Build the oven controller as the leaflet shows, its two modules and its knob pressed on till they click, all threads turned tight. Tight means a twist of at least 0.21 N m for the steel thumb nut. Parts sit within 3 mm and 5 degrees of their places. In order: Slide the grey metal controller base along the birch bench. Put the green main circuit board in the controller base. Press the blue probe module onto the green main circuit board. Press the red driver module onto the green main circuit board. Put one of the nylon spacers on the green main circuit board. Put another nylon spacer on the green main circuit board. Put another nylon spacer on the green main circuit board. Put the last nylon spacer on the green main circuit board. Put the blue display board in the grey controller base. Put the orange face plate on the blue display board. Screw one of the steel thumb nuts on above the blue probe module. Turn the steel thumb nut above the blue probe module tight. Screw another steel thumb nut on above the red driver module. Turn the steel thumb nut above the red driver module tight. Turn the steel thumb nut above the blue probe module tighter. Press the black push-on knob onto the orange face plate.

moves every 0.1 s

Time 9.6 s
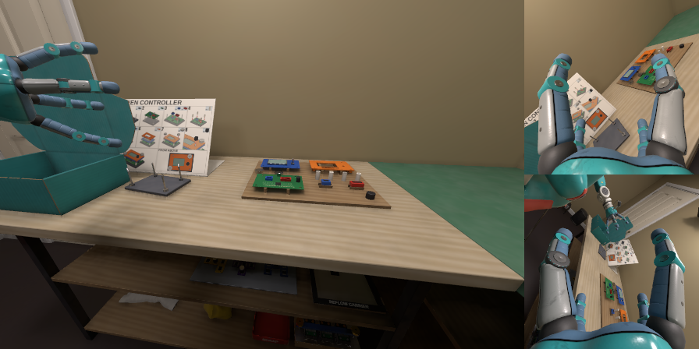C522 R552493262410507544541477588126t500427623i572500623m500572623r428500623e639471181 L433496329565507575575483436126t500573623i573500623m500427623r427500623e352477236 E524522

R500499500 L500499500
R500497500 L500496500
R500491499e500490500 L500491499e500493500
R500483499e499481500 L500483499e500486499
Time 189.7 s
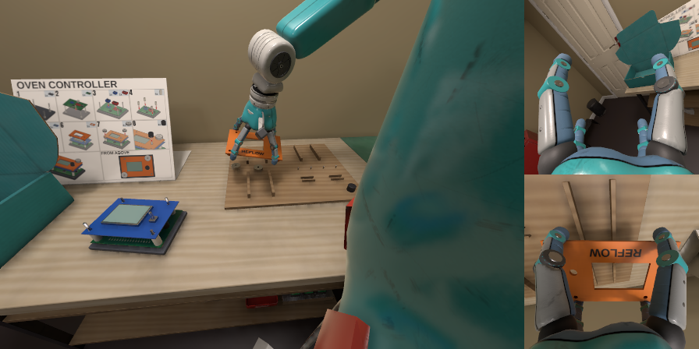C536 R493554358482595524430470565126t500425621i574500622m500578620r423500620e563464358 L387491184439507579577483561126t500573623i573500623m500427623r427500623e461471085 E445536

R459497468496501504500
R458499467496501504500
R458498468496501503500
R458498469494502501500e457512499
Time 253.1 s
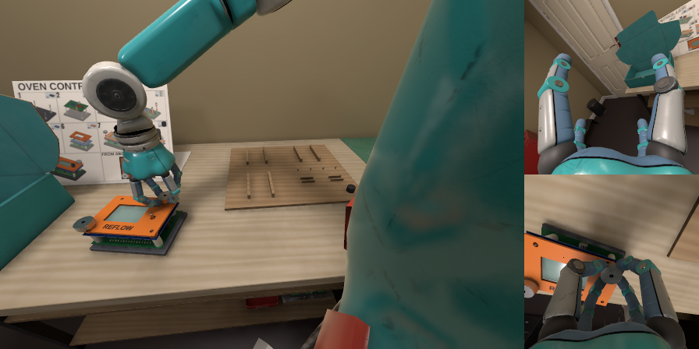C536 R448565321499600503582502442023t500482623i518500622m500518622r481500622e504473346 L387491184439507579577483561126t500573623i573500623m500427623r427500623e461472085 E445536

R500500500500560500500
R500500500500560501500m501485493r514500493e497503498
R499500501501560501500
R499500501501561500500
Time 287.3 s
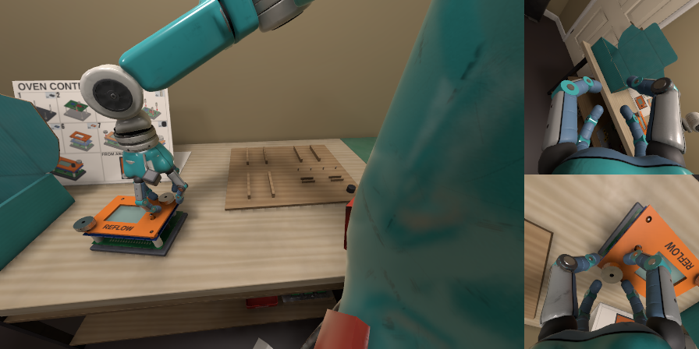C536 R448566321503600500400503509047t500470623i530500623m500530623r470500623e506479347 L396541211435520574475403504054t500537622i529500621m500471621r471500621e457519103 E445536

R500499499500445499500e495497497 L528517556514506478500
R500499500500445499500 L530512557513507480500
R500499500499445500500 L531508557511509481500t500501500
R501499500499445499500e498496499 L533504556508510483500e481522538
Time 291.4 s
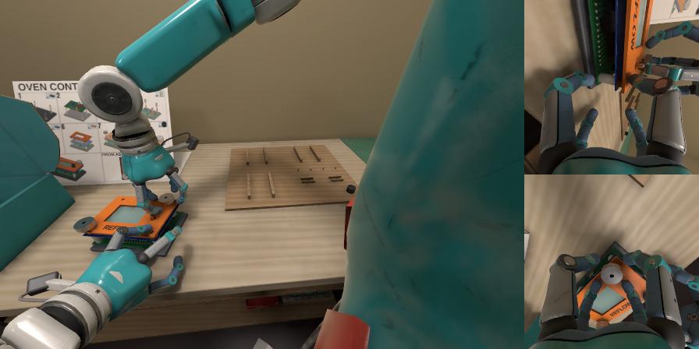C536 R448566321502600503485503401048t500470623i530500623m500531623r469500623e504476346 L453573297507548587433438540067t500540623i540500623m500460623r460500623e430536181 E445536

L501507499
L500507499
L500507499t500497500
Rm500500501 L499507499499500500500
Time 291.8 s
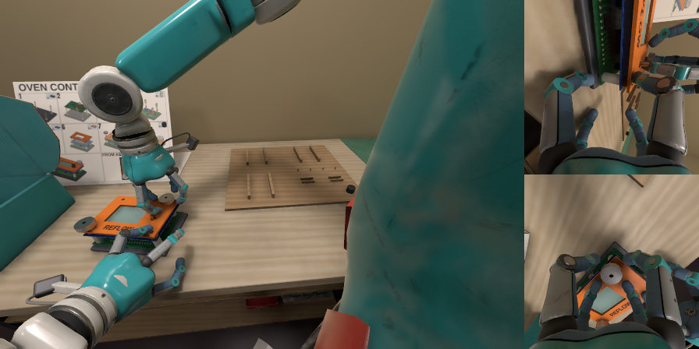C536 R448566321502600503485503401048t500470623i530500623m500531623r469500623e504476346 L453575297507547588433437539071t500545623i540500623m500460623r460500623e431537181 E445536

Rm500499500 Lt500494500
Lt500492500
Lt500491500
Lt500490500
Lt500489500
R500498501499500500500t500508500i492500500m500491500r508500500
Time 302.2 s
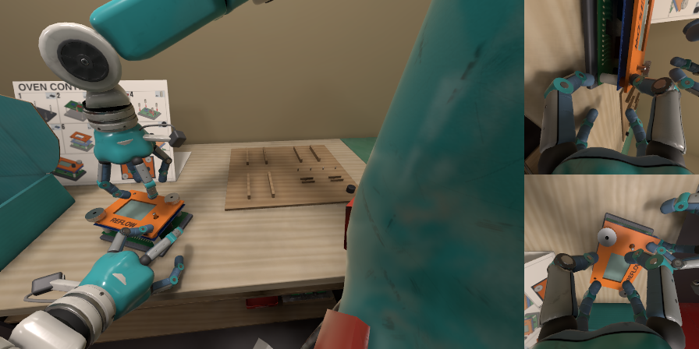C536 R439554318492600504437498422052t500467623i533500623m500532623r468500623e504471347 L453574297507546589434436538066t500540623i540500623m500460623r460500623e431537181 E445536

R455495484503466503500
R454500484502466497500 Lt500484497
R459506485500472492500
R467510488499479490500
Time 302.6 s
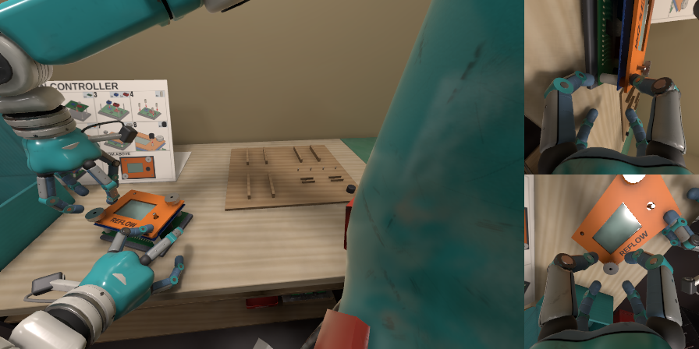C536 R421556311497600501477501403052t500467623i533500623m500532623r468500623e489475333 L453574297507546589434436538066t500540623i540500623m500460623r460500623e431537181 E445536

R480513493499487493500
R491512497499493497500
R498507501
hold
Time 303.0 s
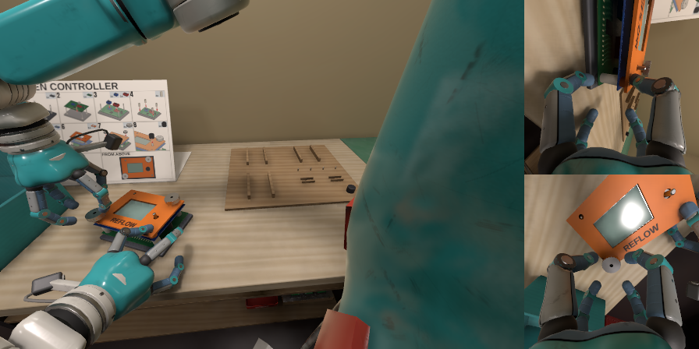C536 R417560309502600500486500401052t500467623i533500623m500532623r468500623e483481324 L453574297507546589434436538066t500540623i540500623m500460623r460500623e431537181 E445536

hold
Lt500485497
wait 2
R501500500501500501500
R502502500
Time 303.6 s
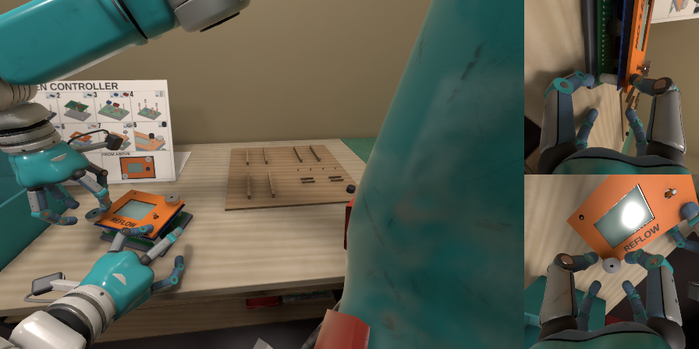C536 R417560309501600501486501401052t500467623i533500623m500532623r468500623e483481324 L453574297507546589434436538066t500540623i540500623m500460623r460500623e431537181 E445536

R502506501
R501510500
R500511500
R500508500
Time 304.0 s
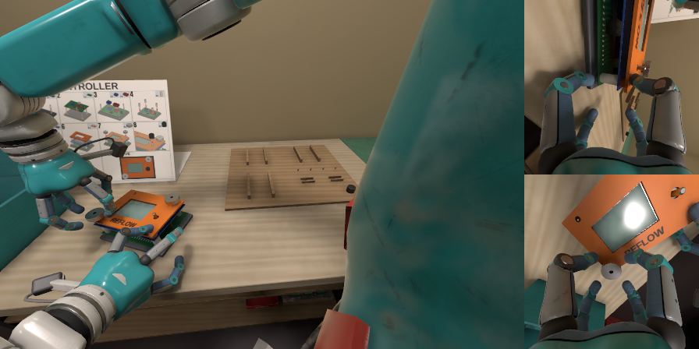C536 R418564310501600501486501401052t500467623i533500623m500532623r468500623e483483323 L453574297507546589434436538066t500540623i540500623m500460623r460500623e431537181 E445536

R501504500
R501501500
hold
hold
Rt500508500i492500500m500492500r507500500
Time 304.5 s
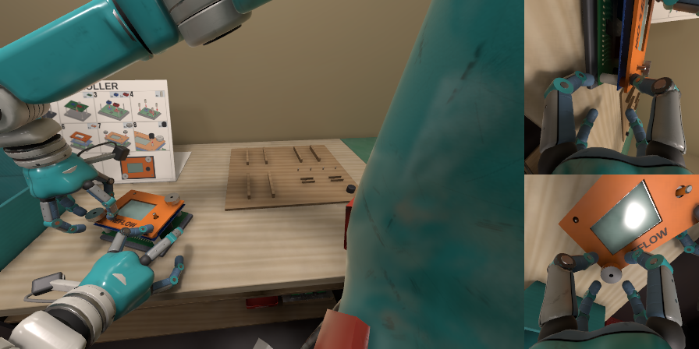C536 R418566310501600501486501401052t500467623i532500623m500532623r468500623e483484323 L453574297507546589434436538066t500540623i540500623m500460623r460500623e431537181 E445536

R500500500t500511500i488500500m500488500r511500500
Rt500511500i488500500m500488500r511500500
Rt500510500i489500500m500489500r511500500
Rt500509496i486500494m500486494r513500495
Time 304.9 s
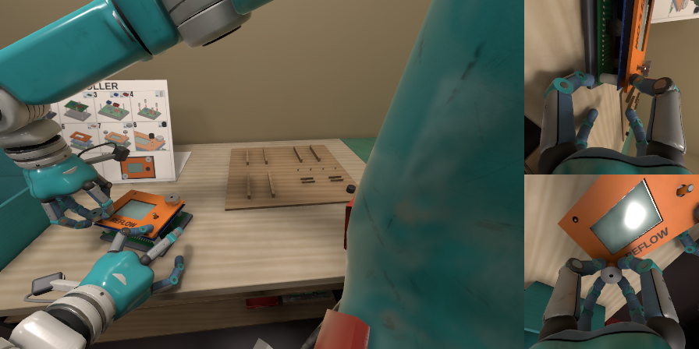C536 R418566310501600501486501401026t500481623i519500623m500520623r480500623e483485323 L453574297507546589434436538066t500540623i540500623m500460623r460500623e431537181 E445536

R501499500500502500500t500502500i497500500m500497500r502500500
R501499500500512500500t500509496i486500494m500485493r514500494e498497499
R501499501500525500500t500523487i469500479m500468479r532500479
R501499500500540500500t500533475i458500460m500457459r543500460
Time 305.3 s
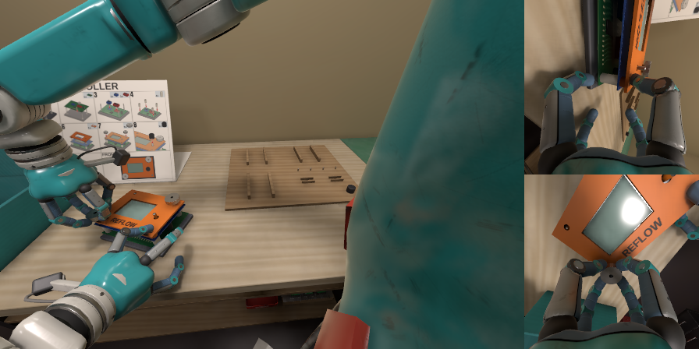C536 R418566310501600501462501408022t500482622i517500622m500518623r481500622e483484323 L453574297507546589434436538066t500540623i540500623m500460623r460500623e431537181 E445536

R501499500500552500500i459500461m500458460r542500461
R500499500500558501500t500530478i461500465m500460464r540500465e498498499
R500498500500559501500t500529479i462500467m500461466r539500467
R501499500500559500500t500528479
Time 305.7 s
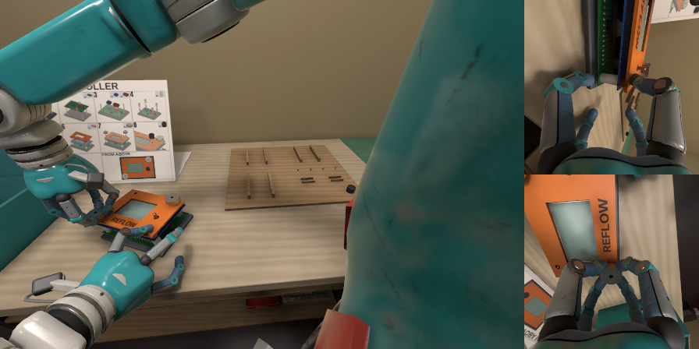C536 R418566310501600501406501466021t500483622i516500622m500517622r482500622e483484323 L453574297507546589434436538066t500540623i540500623m500460623r460500623e431537181 E445536

R501499500500559500500 Lt500486497
R501499499501559501500e499498500
R501499499501560501500
R501499499500560500500m500460465r540500466
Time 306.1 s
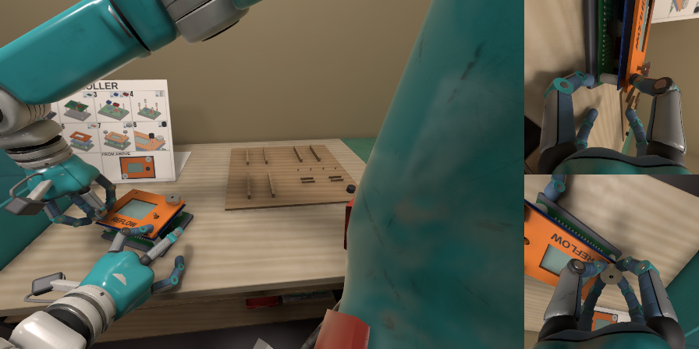C536 R418566310501600501413500549021t500483622i516500622m500518622r482500622e482483322 L453574297507546589434436538067t500540623i540500623m500460623r460500623e431537181 E445536

R501499499500559500500e499499498
R501499498500554501500t500529478i461500466m500459464r541500465
R501499497500547501500
R501499497500529500500t500528479m499458462r543500462
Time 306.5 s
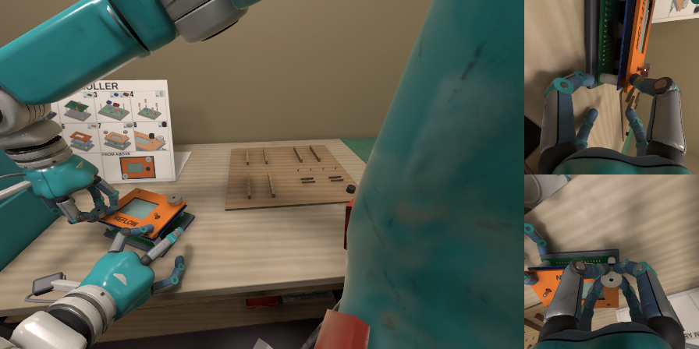C536 R418566310501600501465499594019t500489619i511500620m500521623r478500623e482483322 L453574297507546589434436538067t500540623i540500623m500460623r460500623e431537181 E445536

Rt500522485i467500470m499456462
R502499498499503500500t500520486i468501472m499456462r544501462
Rt500519487i469501473m499456463r544501463
Rt500515491i475501481m498463475r536501475
Rt500505497i490500495m499485494r515500494
Rt500499500i501500500m500500501r500500501
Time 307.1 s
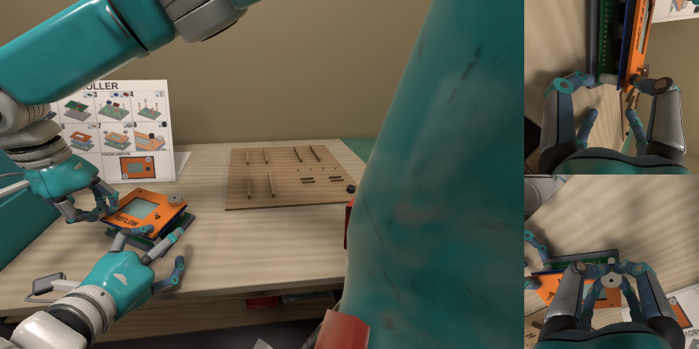C536 R418566310501600502469499595021t500488619i512500621m500522624r477500624e482483322 L453574297507546589434436538067t500540623i540500623m500460623r460500623e431537181 E445536

Rt500498500i502500500m500501500r499500500
Rt500497499i503500499m500502499r498500499
Rt500496500i503500499m500502499r497500499
Rt500489502i513500501m500506499r492500499
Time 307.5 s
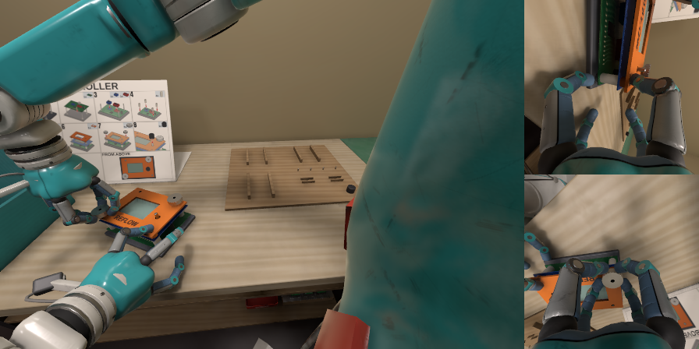C536 R418566310501600501470499595028t500485619i514500621m500527624r475500624e482483322 L453574297507546589434436538067t500540623i540500623m500460623r460500623e431537181 E445536

Rt500488504i514500502m500506499r494500500
Rt500489503i512500502r497500500
Rm500501500
Rt500496501m500499500
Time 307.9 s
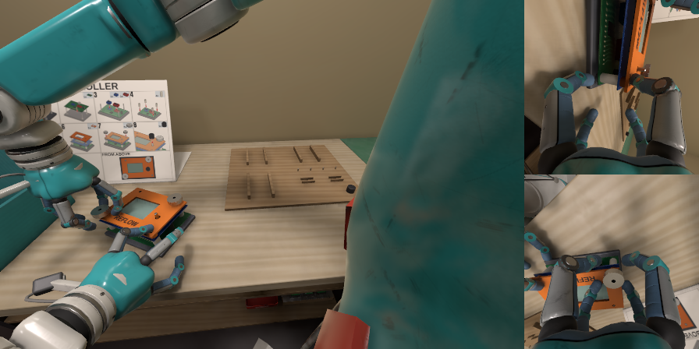C536 R418566310501600501470500595046t500472623i528500623m500531623r470500623e482483322 L453574297507546589434436538067t500540623i540500623m500460623r460500623e431537181 E445536

Rm500498500
hold
R500495500i501500500
R500490500
R500486500
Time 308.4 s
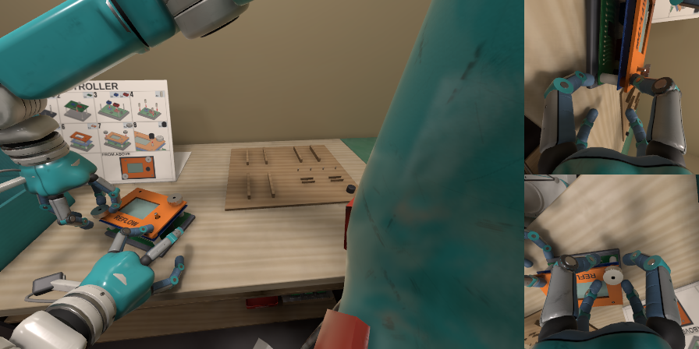C536 R418564310501600501470499595046t500471623i529500623m500530623r470500623e482482323 L453574297507546589434436538067t500540623i540500623m500460623r460500623e431537181 E445536

R501486500
R501491500
Lt500485498
hold
hold
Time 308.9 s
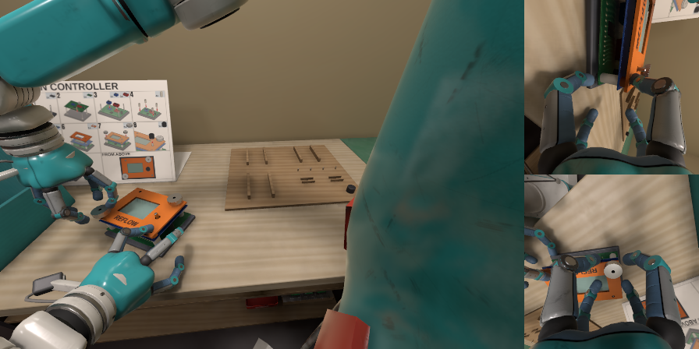C536 R418561310501600501470500595046t500471623i529500623m500530623r470500623e483480324 L453574297507546589434436538067t500540623i540500623m500460623r460500623e431537181 E445536

R506494502t500501500i499500500m500499500r502500500e504491507 L500497497
R514489505500499501500 L500486495
R525487511501498503500r501500500 L500478487
R537488514501497505500 L497474478t500498499
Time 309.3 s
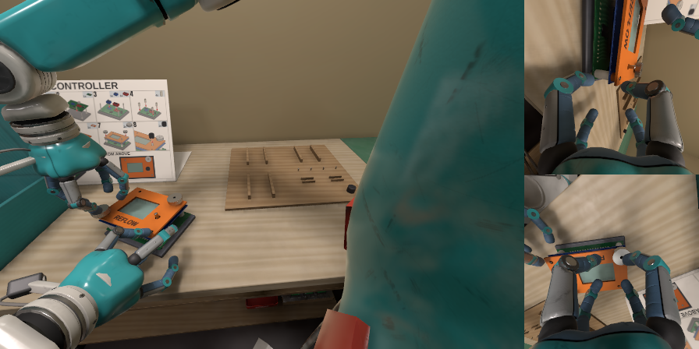C536 R426557313498600502468497595044t500472623i529500623m500529623r471500623e487475331 L452568293507548588433437540053t500526621i540500623m500460623r460500623e428535179 E445536

R546490517503496507500 L491476471t500510501e484493473
R551493519504496509500 L486481468t500513502e483492469
R554494519504495510500 L482485467e482489467
R554495518505494509500 L480487468e482486468
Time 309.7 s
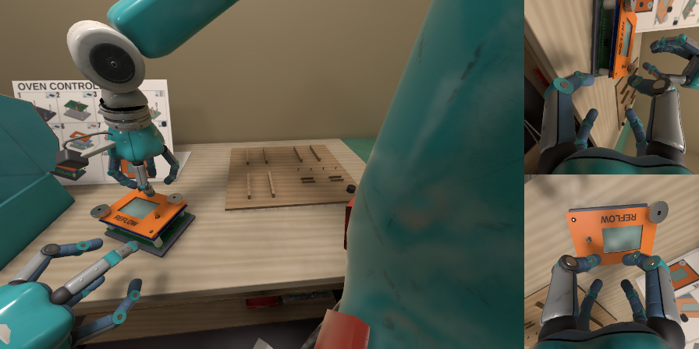C536 R444554321485599507464488592044t500472623i529500623m500529623r471500623e507466348 L447561281507548587433437540064t500538623i540500623m500460623r460500623e420532166 E445536

R554497517506494507500 L482489471t500502500e484485471
R554498516506494505500 L484490474e487486474
R553498516505494503500 L487491479e490487478
R552498517505494500500 L490493483e493489483
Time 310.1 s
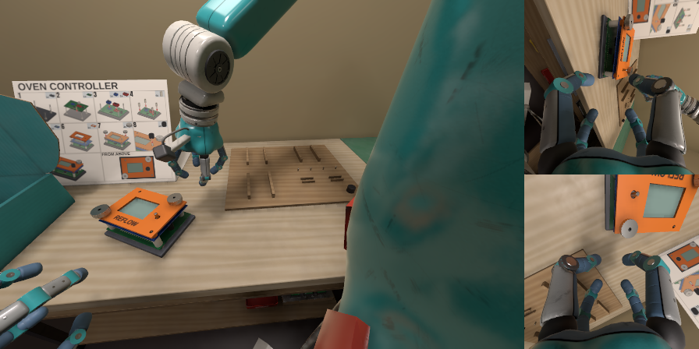C536 R469553329476596514456476587044t500472623i529500623m500529623r471500623e528461357 L439556269507548588433437540066t500540623i540500623m500460623r460500623e414525155 E445536

R553499517505493497500 L494496490e496494490
R553500516505493496500 Le499498497
R553501515505494496500
R553501514505494496500
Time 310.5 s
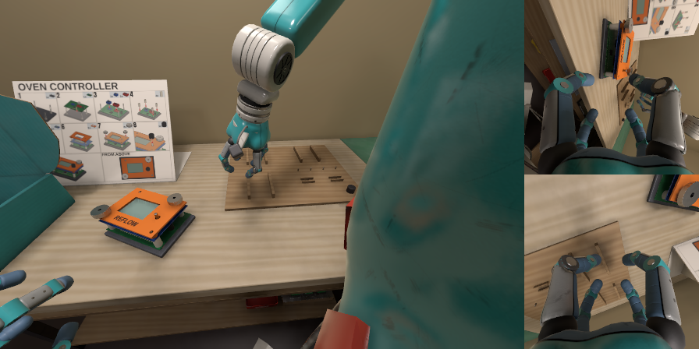C536 R489554336479596518448473581044t500472623i529500623m500529623r471500623e548458359 L438556268507548588433437540066t500540623i540500623m500460623r460500623e413524152 E445536

R554502513505494495500
R553503512505494494500
R553504511504494492500
R553504510501494491500
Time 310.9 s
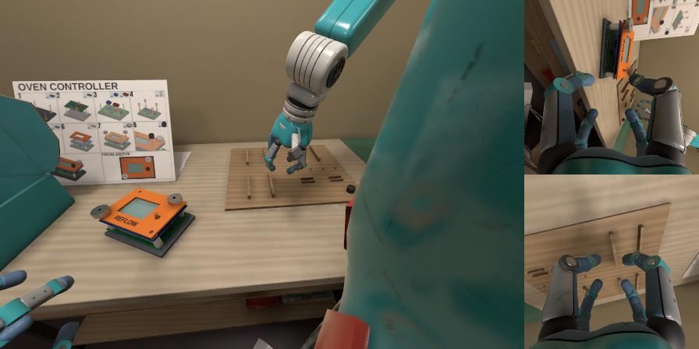C536 R516556342487596523436474573044t500472623i529500623m500529623r471500623e567455356 L438556268507548588433437540066t500540623i540500623m500460623r460500623e413524152 E445536

R554505508498495490500
R554506507495495491500
R554507507492495492500
R553509505490495493500
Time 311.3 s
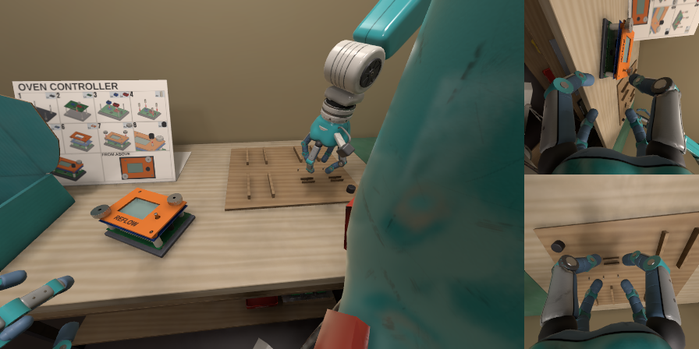C536 R539559345498599513429489569044t500472623i529500623m500529623r471500623e584451348 L438556268507548588433437540066t500540623i540500623m500460623r460500623e413524152 E445536

R553512503490495495500
R551515502492495497500
R544518501494496499500
R534521500496497500500
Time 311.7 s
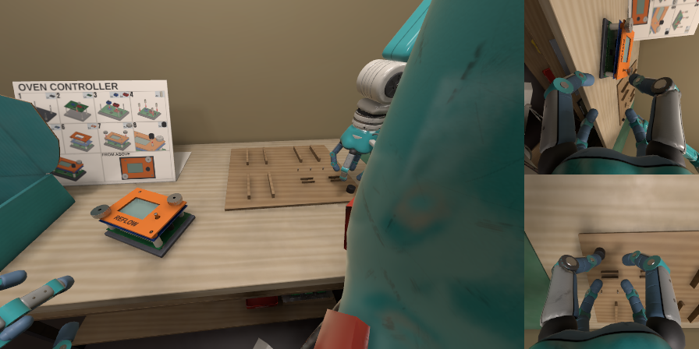C536 R560566345501600502424499565044t500472623i529500623m500529623r471500623e593448342 L438556268507548588433437540066t500540623i540500623m500460623r460500623e413524152 E445536

R520519500498498500500
R508515500
R502508500
hold
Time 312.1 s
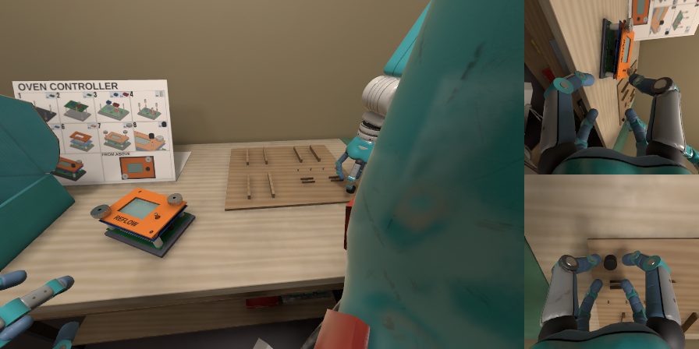C536 R564572345501600501423500564044t500472623i529500623m500529623r471500623e590451345 L438556268507548588433437540066t500540623i540500623m500460623r460500623e413524152 E445536

hold
R500499500500499500500
hold
hold
hold
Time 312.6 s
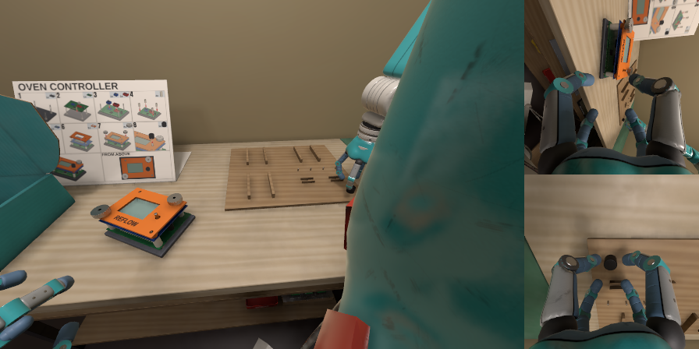C536 R563572345501600501423500564044t500472623i529500623m500529623r471500623e590451345 L438556268507548588433437540066t500540623i540500623m500460623r460500623e413524152 E445536

R501503499t500509500i492500500m500492500r509500500
R501508498500501500500t500512500i489500500m500488500r512500500
R502510498t500512500i489500500m500488500r513500500
R501510498t500506500i490500500m500489500r506500500
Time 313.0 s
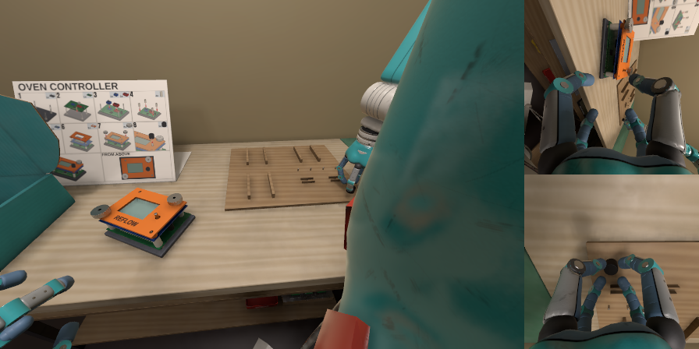C536 R564575345501600501423500564028t500481623i521500623m500522623r479500624e588453347 L438556268507548588433437540066t500540623i540500623m500460623r460500623e413524152 E445536

R500507499t500505500i495500500m500494500r506500499
R500503500t500502500i497500500r502500500e500505501
Rt500505497i495500497m500494496r508500496
Rt500509495i489500494m500487493r513500493
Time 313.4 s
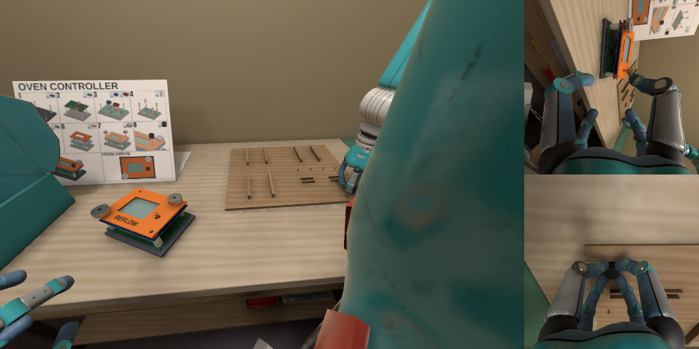C536 R564577345501600501423500564017t500485624i515500623m500516624r484500623e587455348 L438556268507548588433437540066t500540623i540500623m500460623r460500623e413524152 E445536

R501500500499500500500t500512493i485500491m500483490r517500490
Rt500511494i486500492m500484491r516500492
hold
R500498500m500485492
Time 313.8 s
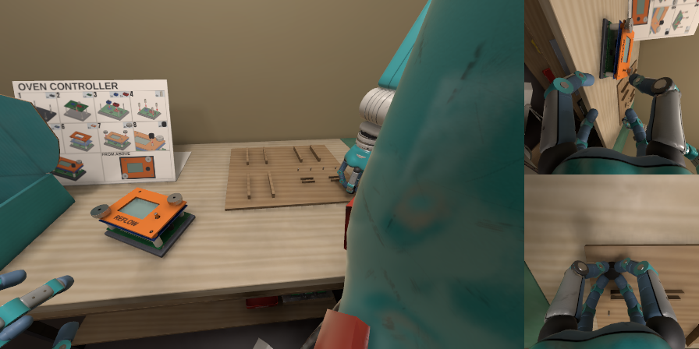C536 R564577345501600500423501564015t500486623i514500622m500515622r486500623e587455348 L438556268507548588433437540066t500540623i540500623m500460623r460500623e413524152 E445536

R500491499i487500493r515500492
R499483500
R493475502501501500500
R484470503503501500500
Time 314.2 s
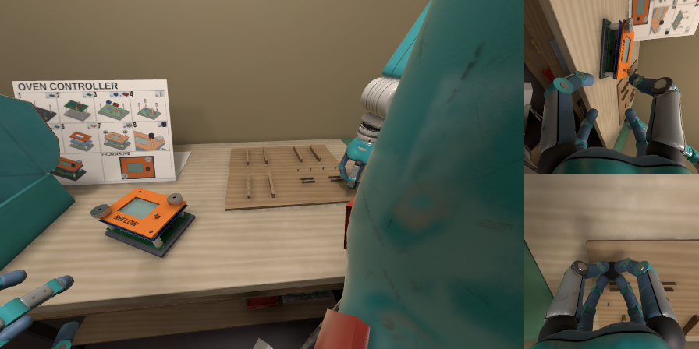C536 R563571345501600501424500565015t500486623i514500622m500515623r485500623e591451344 L438556268507548588433437540066t500540623i540500623m500460623r460500623e413524152 E445536

R470471505505502500500
R459476506508503500500
R453481504510504502500
R450485502511504504500
